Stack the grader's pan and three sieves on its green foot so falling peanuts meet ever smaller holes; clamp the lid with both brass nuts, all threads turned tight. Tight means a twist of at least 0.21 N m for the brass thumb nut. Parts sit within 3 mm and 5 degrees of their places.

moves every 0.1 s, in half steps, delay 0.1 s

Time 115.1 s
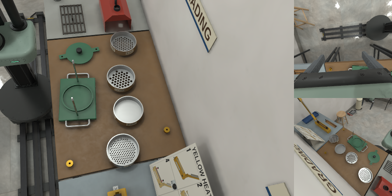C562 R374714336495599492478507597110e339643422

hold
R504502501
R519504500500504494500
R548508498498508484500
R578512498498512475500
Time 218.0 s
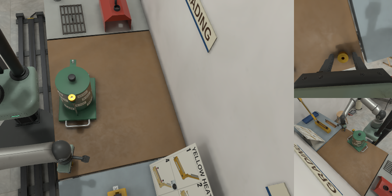C562 R448789309500600500497500400054e366698293

R500500500500500500460
R500500500500500500460
R500500500500500500464
hold
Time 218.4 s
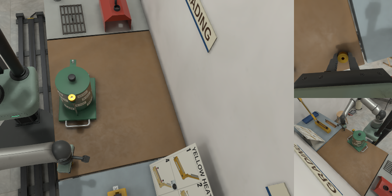C562 R448789309500600500497500400029e365698293

R500496500
R500474500
R500452500
R500448500
R500456500
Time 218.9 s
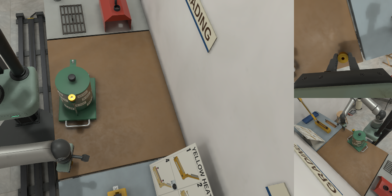C562 R448784309500600500497500400029e364695294

R500474500
hold
hold
hold
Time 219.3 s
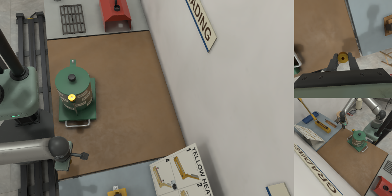C562 R448778309500600500497500400029e363692295

hold
R498480513500492500500
R499458528500482500500
R498436541500474500500e494472513
R496422548500468500500e493468515
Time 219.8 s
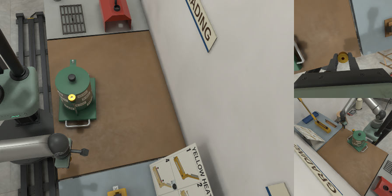C562 R448773312500600500504500400029e363689296

R496414554500466500500e493466517
R499412556500464500500e498468520
R499412556500464500500e500470519
R497412558501464502500e505472520
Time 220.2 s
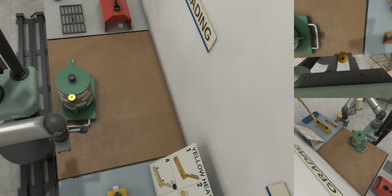C562 R448755324500600500530500405029e361682300

R497416563501460502500e509474518
R496422567500454500500e514480516
R495432576500442500500
R497448586501430502500
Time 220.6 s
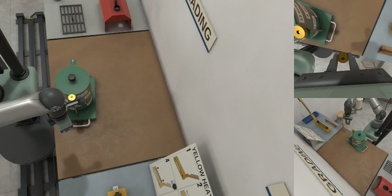C562 R447736338500600500558499419029e363676304

R497468592501422502500
R495482595501416502500e556518508
R495492595500416500500e562524508
R495500595502414499500e566524513
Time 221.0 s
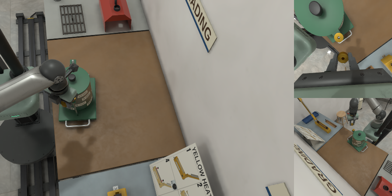C562 R446727358500600499594500465029e373677306

R494500591501414502500e568524518
R495500587500414500500e572526523
R497500582500414500500e568526525
R496500573501414502500e565526528
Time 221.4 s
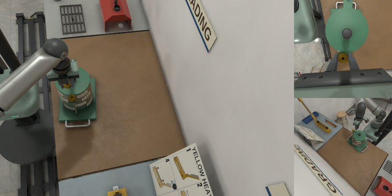C562 R446727378500600499595500531029e388683310

R496500567501414502500e556518531
R497500563502416499500e540500535
R496500561502416499500e540502535
R496500561500414500500e537496538
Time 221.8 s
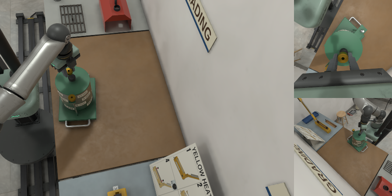C562 R445727394500600500556500583029e400686317

R499500562500414500500e538498542
R497502563500414500500e543510542
R498512560500418500500e534500543
R496522554500430500500e532506537
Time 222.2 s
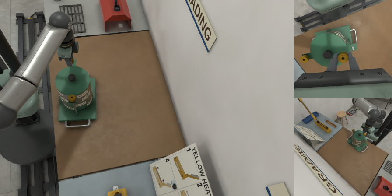C562 R445727408500600500492500600029e410686326

R496530536502456499500e526518520
R501536515502480499500
R499522504
hold
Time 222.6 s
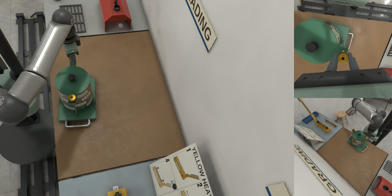C562 R444734416500600500457500590029e415689331

hold
R499500498
hold
R499502498
R499506498
R499508498
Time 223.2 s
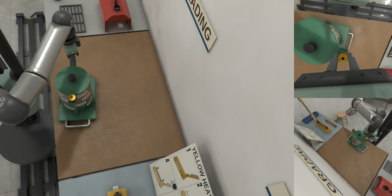C562 R444735416500600500457500590029e415689331

R500508500
R500508500
R500508500
R500510500
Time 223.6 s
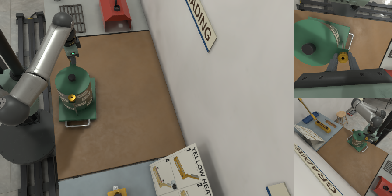C562 R444737416500600500457500590029e416690330

R500510500
hold
hold
hold
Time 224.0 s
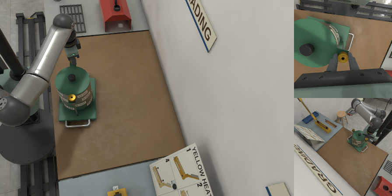C562 R444739416500600500457500590029e416691330

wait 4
R498500501500534500500
R499500503500572500500
R499500503500596500500
R499500503500610500500e470448511
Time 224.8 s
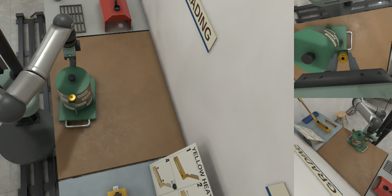C562 R444739416500600500492500600029e414686331

R499500503500614500500
R499500503500616500500
R499500503500616500500
R499500503500616500500
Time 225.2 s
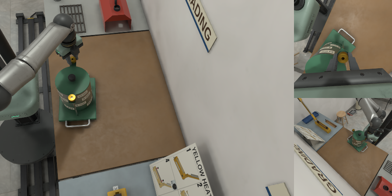C562 R444739416500600500572500569029e406674334

R499500503500616500500
R499500503500616500500
R499500503500616500500e460450537
R499500503500616500500
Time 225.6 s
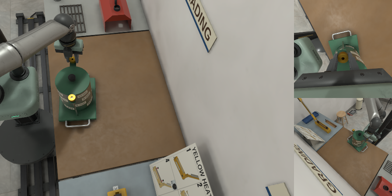C562 R444739416500600500599500487029e396661342

R499500503500616500500
R499500503500616500500
R499500503500618500500
R499500503500616500500e472476535
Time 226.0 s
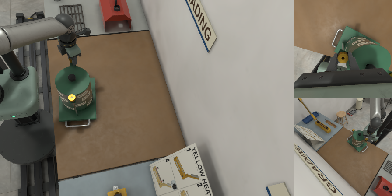C562 R444739416500600500552500414029e387651352

R499500503500616500500e491492510
R499500503500616500500e501500497
R499500503500616500500e499500498
R499500503500616500500e500500500
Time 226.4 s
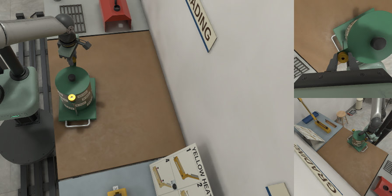C562 R444739416500600500465500406029e384648356

R499500503500616500500e499500503
R499500503500614500500e500500500
R499500503500602500500e507506491
R499500503500576500512e510508486
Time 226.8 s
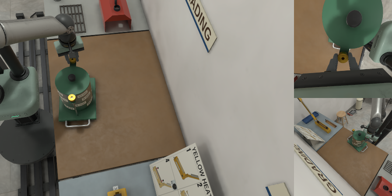C562 R444739416500600500406500467029e384647357

R499500503500512500500
R500500500500448500500
R501502497500410500500e536536453
R499502498500392500500
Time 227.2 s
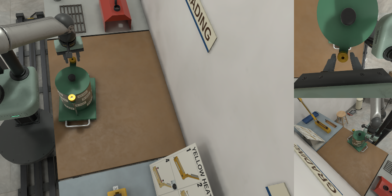C562 R444739416500600500408500461041e387650352

R500500500500384500500
R500500500500384500500e547556454
R502500499500386500500
R502500499500386500500
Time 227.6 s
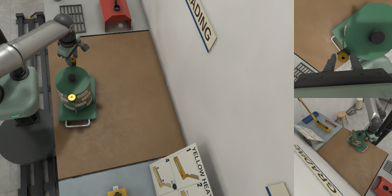C562 R444739416500600500472500404041e397661341

R498500501500384500500e544560469
R500502500500386500500
R500502500500386500500e539560480
R499500503500386500500
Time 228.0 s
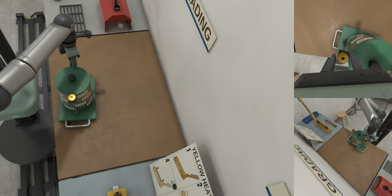C562 R444739416500600500556500417041e406674334

R500500500500386500500e536558487
R500500500500384500500
R500502500500384500500e532558495
R500502500500386500500
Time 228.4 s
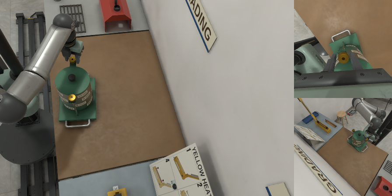C562 R444739416500600500600500492041e414687331

R500500500500384500500
R500500500500386500500e511520502
R500500500498386501500e501498502
R500500500500384500500e499494503
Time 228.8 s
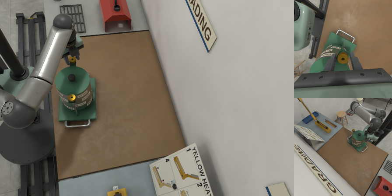C562 R444739416500600500570500572041e419696330

R500500500500384500500e500498500
R500500500500388500500e500498500
R500500500500400500500e500500500
R500500500500418500500
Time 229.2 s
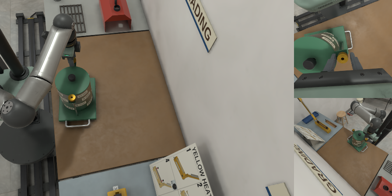C562 R444739416500600500490500600041e418695330

R500500500500454500500
R500500500500484500500
R500500500
hold
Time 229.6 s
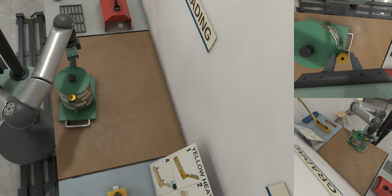C562 R444739416500600500461500592041e419697330

hold
hold
hold
R499500498
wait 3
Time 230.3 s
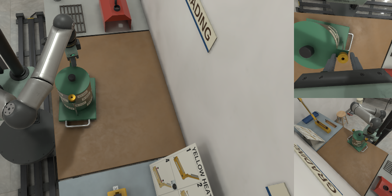C562 R444739416500600500461500592041e419697330

R500500500500536500460
R500500500500572500500e483468500
R500500500500594500500
R500500500500608500500e473450503
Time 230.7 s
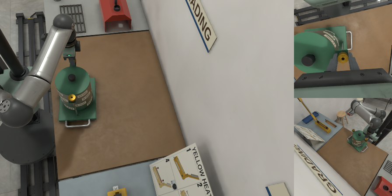C562 R444739416500600500497500600029e417694330

R500500500500614500500
R500500500500614500500
R500500500498616501500e467444514
R500500500500616500500
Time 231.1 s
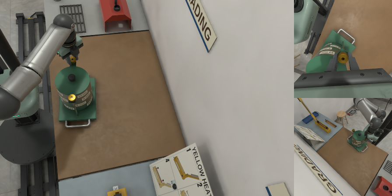C562 R444739416500600500574500567029e411681332

R500500500500616500500
R500500500498614501500
R500500500498614501500e461444529
R500500500500616500500
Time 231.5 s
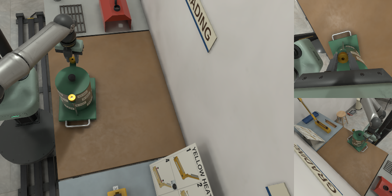C562 R444739416500600500599500484029e402668337

R498500501500616500500
R498500501498616501500
R498500501500614500500
R498500501500614500500
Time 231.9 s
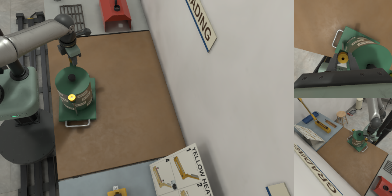C562 R444739416500600500550500413029e393656345

R498500501500614500500e464464547
R498500501500614500500e478480529
R498500501501614502500e493494511
R498500501501616502500e499498504
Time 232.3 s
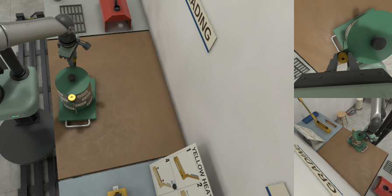C562 R444739416500600500464500407029e385649355

R498500501500616500500e500500500
R498500501500612500500e504502494
R498500501501600502500e504504494
R498500501500576500512
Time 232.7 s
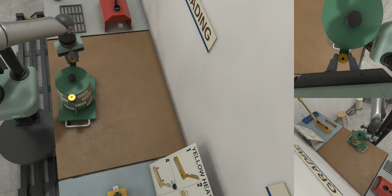C562 R444739416500600500406500467029e385648355

R498500501500512500500e502502495
R499500503501448502500
R504502499501410502500
R500500500500392500500
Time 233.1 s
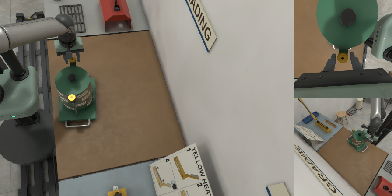C562 R444739416500600500408500461041e387650353

R500500500500386500500e543550447
R500500500500384500500
R502500499500384500500
R500500500500386500500e545558461
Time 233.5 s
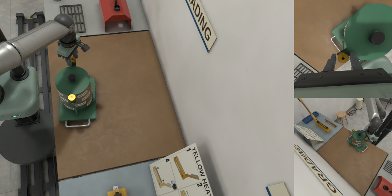C562 R444739416500600500472500404041e396660342

R500502500500386500500
R500502500500386500500
R498500501500384500500e541560477
R500500500501384502500
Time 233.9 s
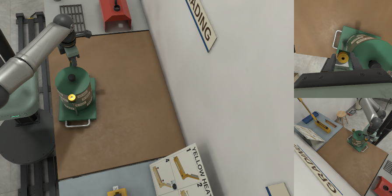C562 R444739416500600500556500417041e405672335

R500502500501386502500e538560487
R500502500500386500500
R500500500500386500500e534558494
R500500500500386500500
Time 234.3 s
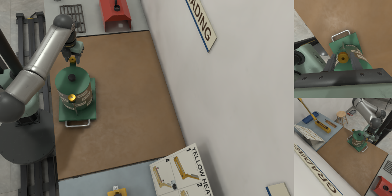C562 R444739416500600500600500492041e413686331

R500500500500384500500e530556500
R498500501499384498500e513526502
R500502500500386500500e505508502
R500500500498386501500e503502501
